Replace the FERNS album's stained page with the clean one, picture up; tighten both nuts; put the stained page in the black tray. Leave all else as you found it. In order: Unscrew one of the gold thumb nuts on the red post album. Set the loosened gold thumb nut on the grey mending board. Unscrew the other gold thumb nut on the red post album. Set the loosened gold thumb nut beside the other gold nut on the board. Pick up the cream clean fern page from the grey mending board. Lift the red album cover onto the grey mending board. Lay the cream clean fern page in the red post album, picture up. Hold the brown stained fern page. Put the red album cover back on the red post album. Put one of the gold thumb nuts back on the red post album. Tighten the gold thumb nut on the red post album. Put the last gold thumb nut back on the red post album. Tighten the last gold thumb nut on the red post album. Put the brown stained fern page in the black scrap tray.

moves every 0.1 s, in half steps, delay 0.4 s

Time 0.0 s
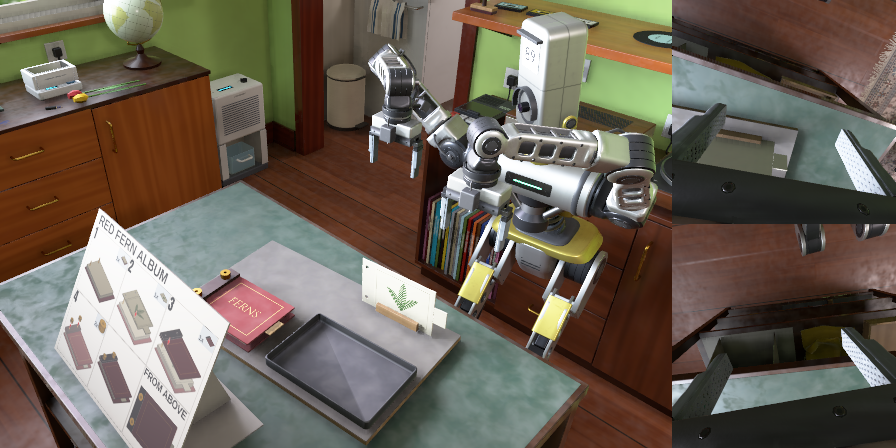C533 R537676581500600500576500435110e537636652 L569672502500600500577500436110e639631509

hold
R500496500 L500496500
R500484500e500486500 L500484500e500484500
R500470500e500468500 L500470500e500468500
R500460500e500458500 L501458502e500458500
R500450500e502456499 L500450500e499458503
R500450500e502456499 L500450500e497458503
R500458500e500458500 L500458500e500460500
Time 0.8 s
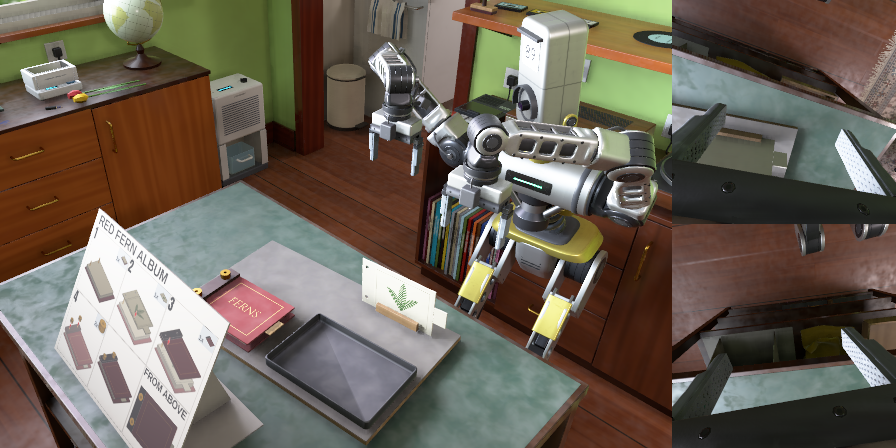C533 R537673581500600500576500435110e537632652 L569668502500600500577500436110e639628509

R500458500e500458500 L500460500e500460500
R500460500e500460500 L500460500e500460500
R500462500e500460500 L500462500e500460500
R500462500e500460500 L500462500e500460500
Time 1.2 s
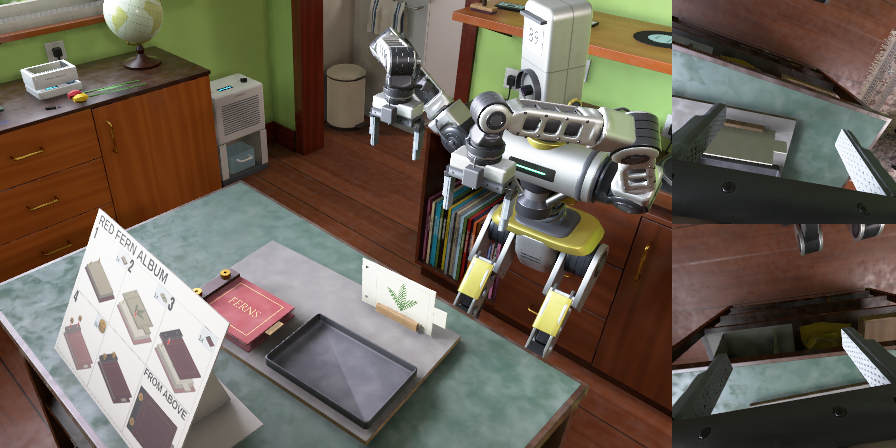C533 R537662581500600500576500435110e537623652 L569658502500600500577500436110e639618509

R500460500e500460500 L500460500e500460500
R500460500e500460500 L500458500e500460500
R500466500e498462501 L500464500e501460497
R500478500e496468501 L500478500e503466495
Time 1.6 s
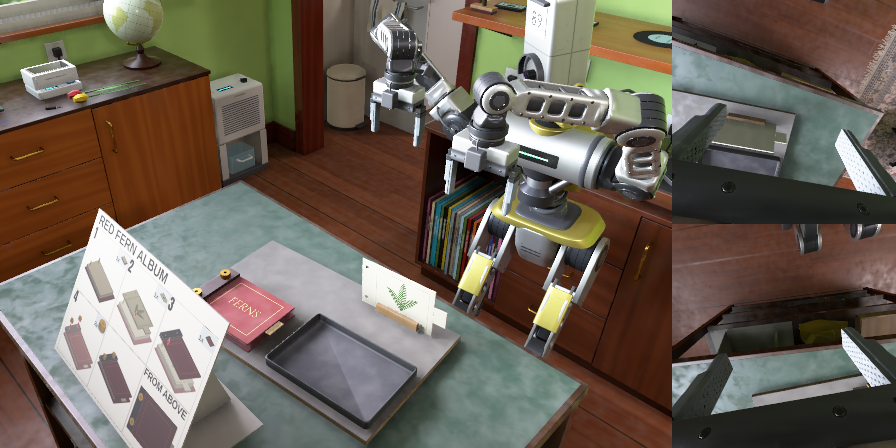C533 R537653581500600500576500435110e538614652 L569649502500600500577500436110e639609509

Le501482497
R500498500
hold
hold
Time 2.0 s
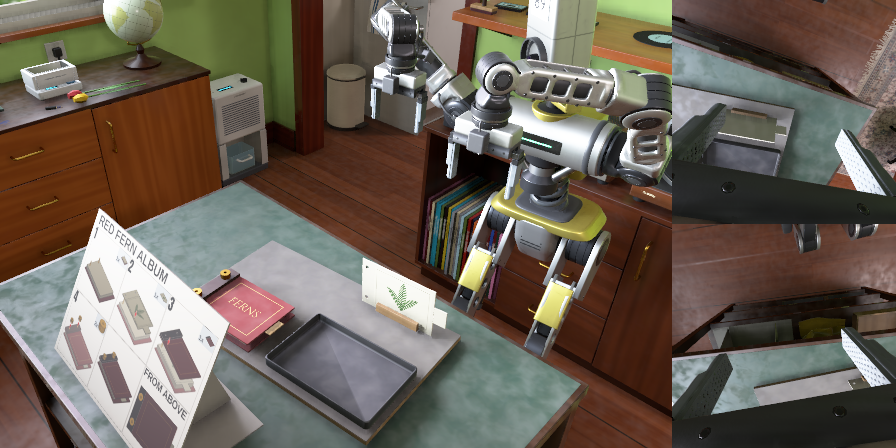C533 R537646581500600500576500435110e537605652 L569642502500600500577500436110e639601509

hold
B500500499
B500500494
B500500485
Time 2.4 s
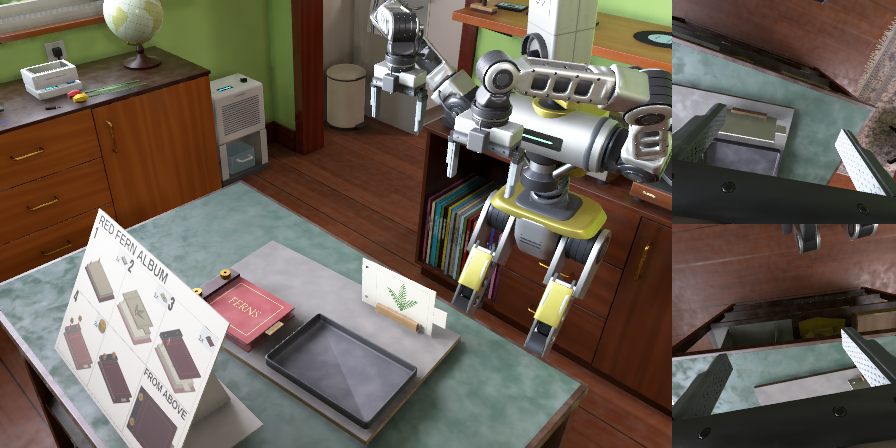C533 R537646581500600500576500435110e537605652 L569642502500600500577500436110e639601509

B500500475
L498498501 B500500465
R499500503 B500500456
L499500503 B500500448
B500500441
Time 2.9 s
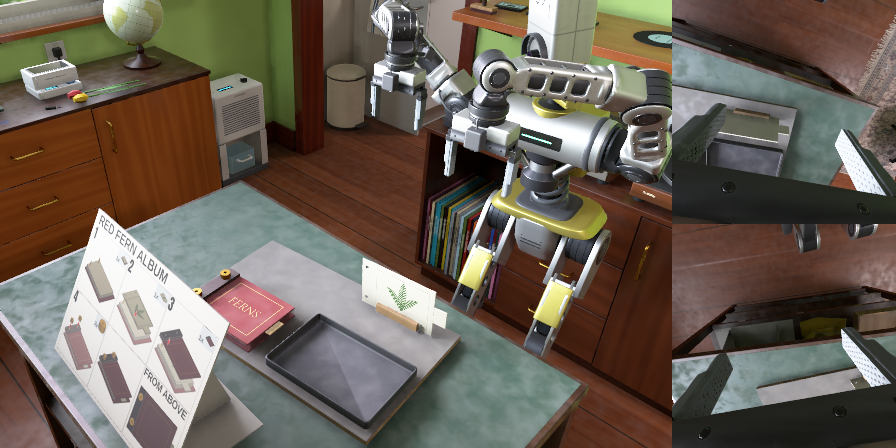C533 R537646584500600500574500433110e540605656 L566642504500600500575500433110e636601509

B500500435
B500500430
B500500425
L498500501 B500500422
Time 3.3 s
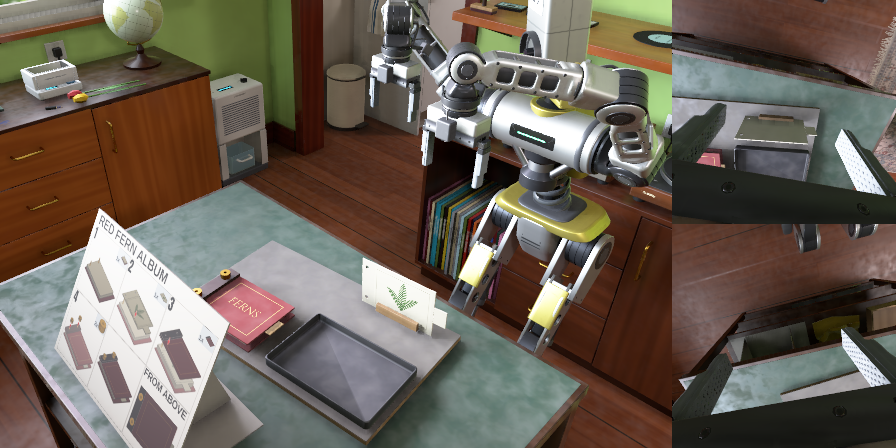C533 R536646599500600500564500423110e550605671 L553641516500600500564500423110e622601510

B500500421
B500500422
B500500423
B500500425
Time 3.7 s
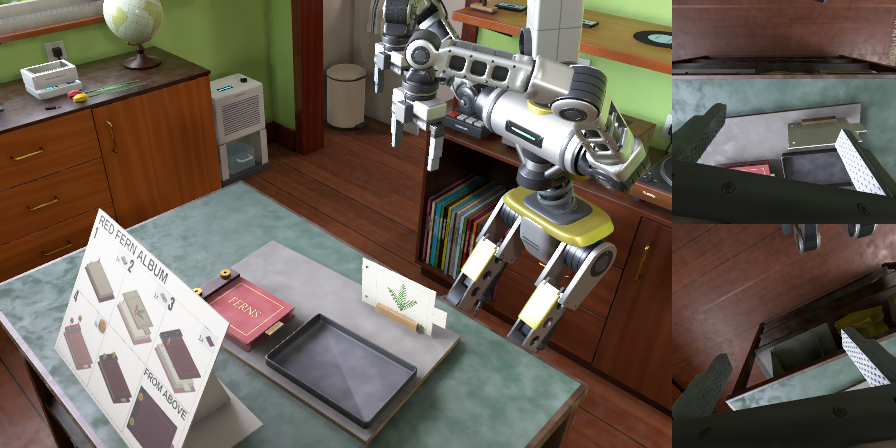C533 R539646621500600500545500411110e569605689 L537642536500600500546500411110e602601516

B500500429
B500500434
B500500440
B500500447
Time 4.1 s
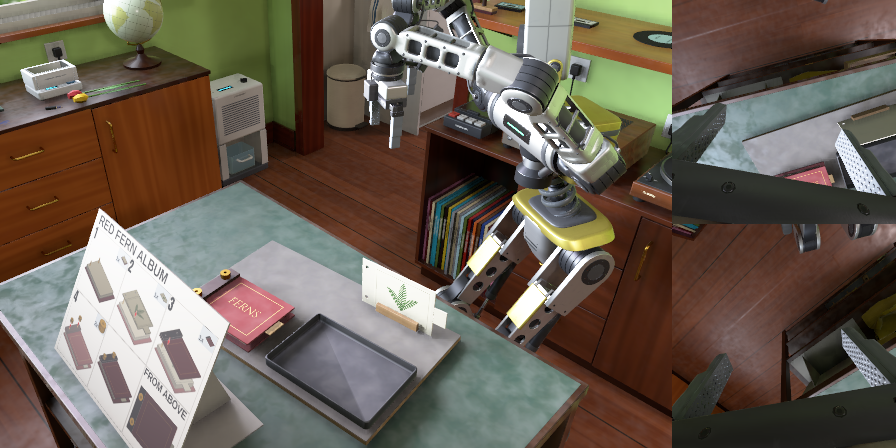C533 R548646644500600500523500403110e593605702 L526642562500600500523500403110e584601527

L501500497 B500500455
B500500464
B500500473
R499500498 B500500483
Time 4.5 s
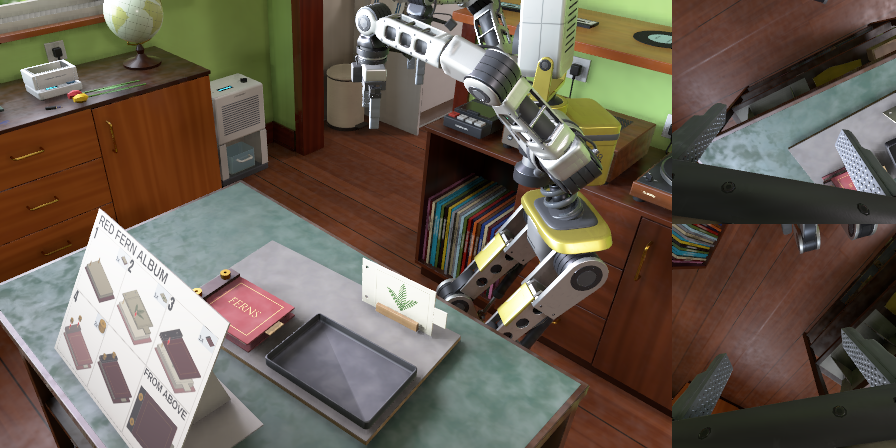C533 R559646661500600500503500400110e614605709 L521642584500600500503500400110e572601538

L499500498 B500500493
B506500499
B516500500
B529500500
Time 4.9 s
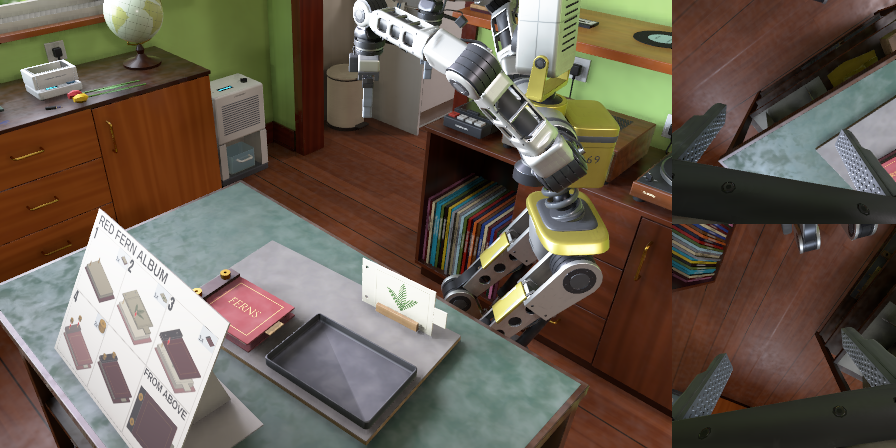C533 R566646668500600500493500400110e624605710 L520642596500600500493500400110e567601543

B540500500
B550500499
B556500499
B561500500
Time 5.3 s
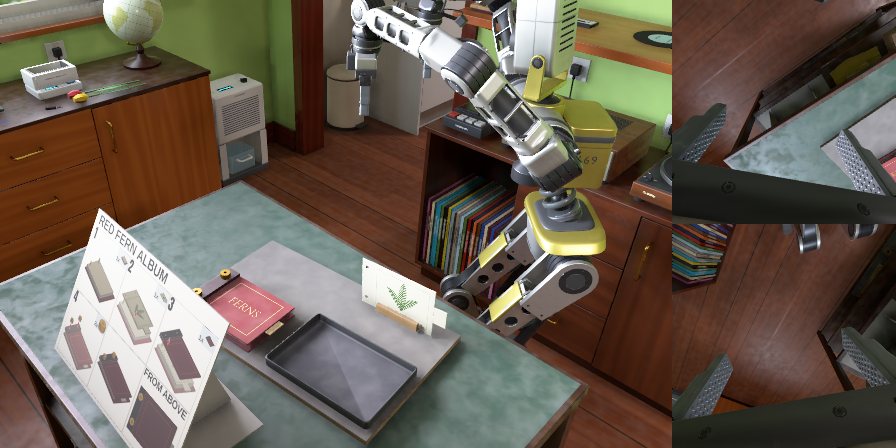C533 R562646669500600500492500400110e617605711 L516641597500600500493500400110e560601544

B563500500
B562500499
B558500499
B552500500
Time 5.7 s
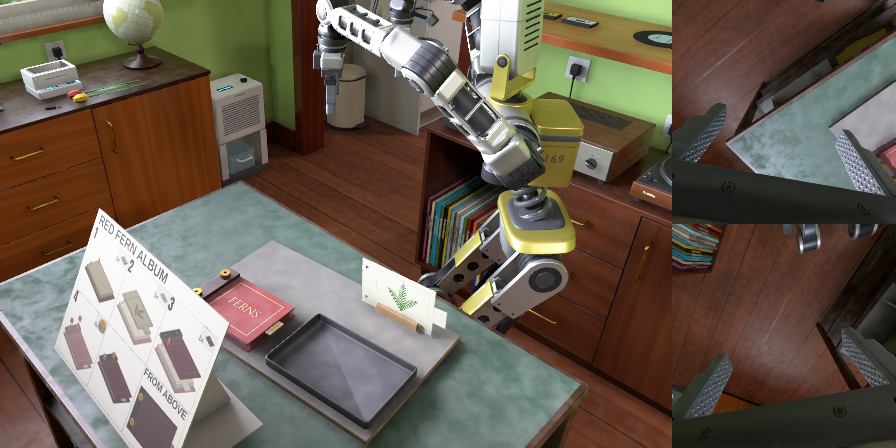C533 R539646671500600500492500400110e593605712 L493642599500600500492500400110e536601546

B544500500
B534500500
B523500500
B511500500
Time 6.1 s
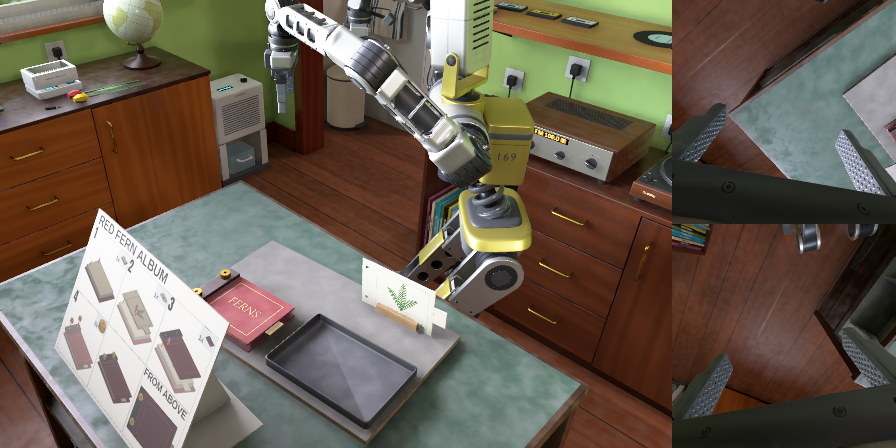C533 R512646673500600500492500400110e567605714 L466642601500600500492500400110e510601548

R502498499 B502500502
B499500508
B500500516
B501500524
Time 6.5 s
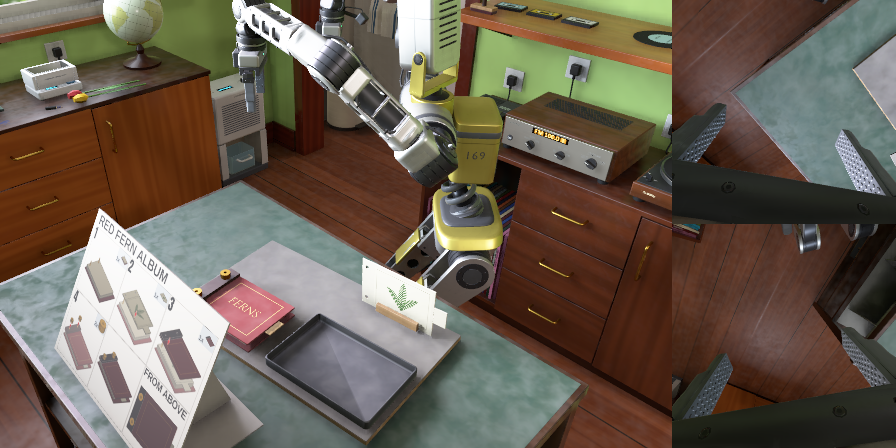C533 R499646674500600500492500400110e556605715 L452642602500600500492500400110e499601549

B501500531
B500500538
R499500498 L501500497 B500500545
B500500551
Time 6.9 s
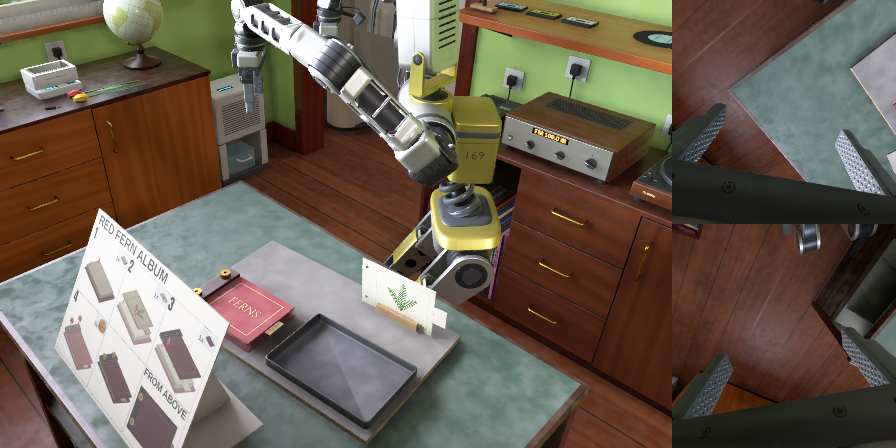C533 R497646672500600500495500400110e551605714 L453642598500600500496500400110e502601546

B500500556
B500500561
B500500567
B500500571
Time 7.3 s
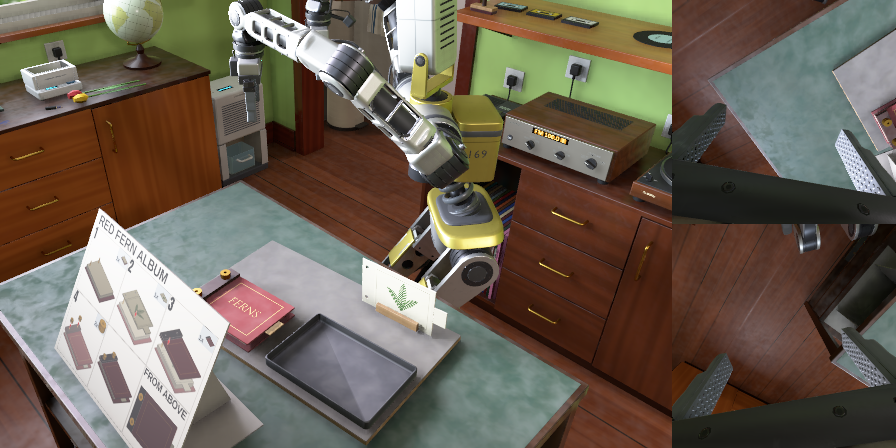C533 R488646662500600500508500400110e536605711 L455642583500600500508500400110e510601537

B500500574
B500500577
B500500580
R499500498 B500500581
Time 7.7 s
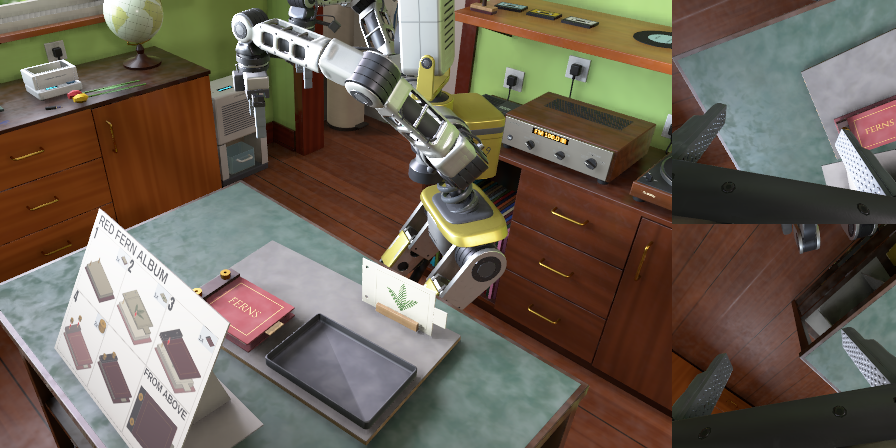C533 R478646645500600500527500404110e515605702 L460642561500600500528500404110e525601526

L501500497 B500500582
B500500582
L500498500 B500500581
B500500580
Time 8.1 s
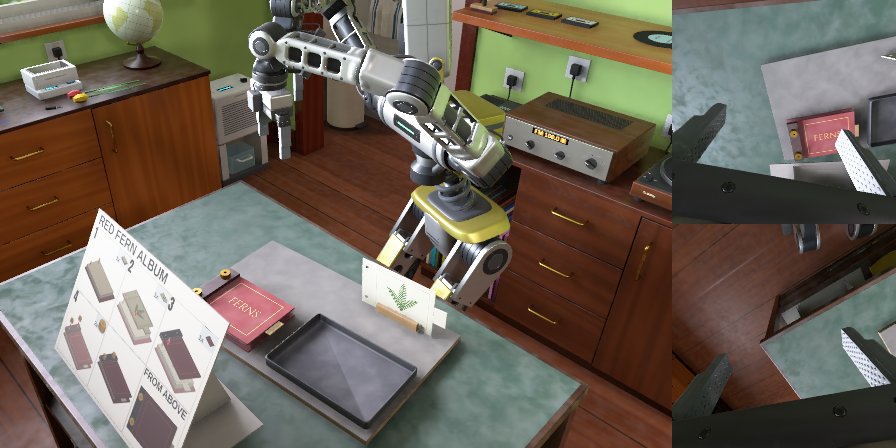C533 R470646622500600500549500413110e492605686 L473642536500600500550500413110e544601517

B500500578
B500500576
B500500572
R501500502 B500500568
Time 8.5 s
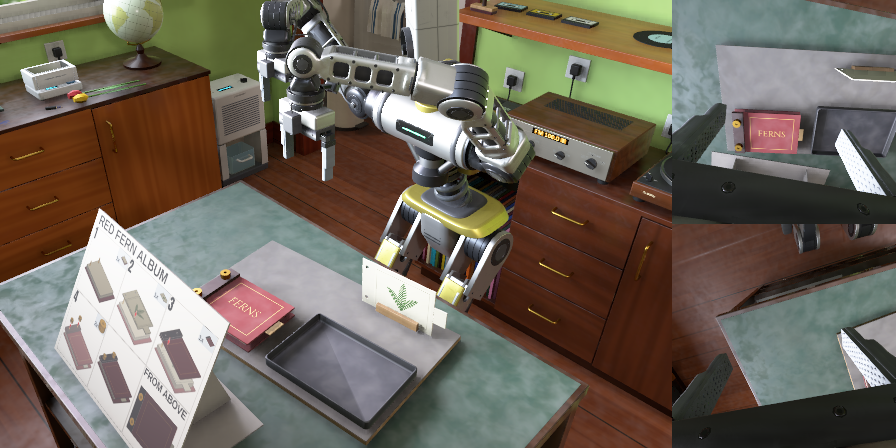C533 R469646596500600500570500428110e474605663 L493641514500600500570500428110e566601514

B500500564
B500500559
B500500553
B500500546
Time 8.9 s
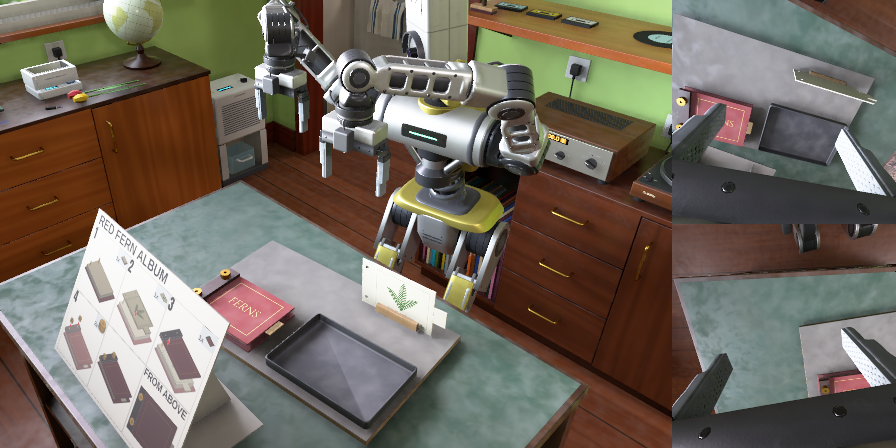C533 R473646573500600500584500446110e462605641 L515641499500600500584500446110e586601515

L498500501 B500500540
B500500533
B500500526
R498500501 B500500519
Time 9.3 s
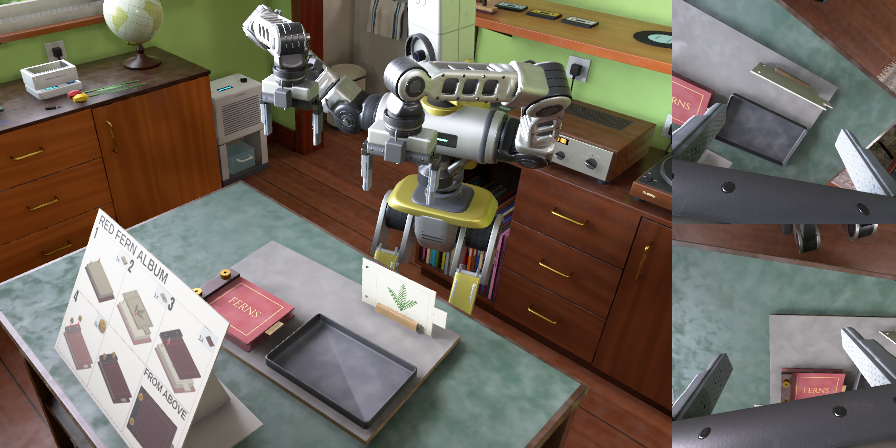C533 R479646557500600500592500462110e457605622 L534641491500600500592500462110e600601519

B500500512
R499500503 L498500501
hold
hold
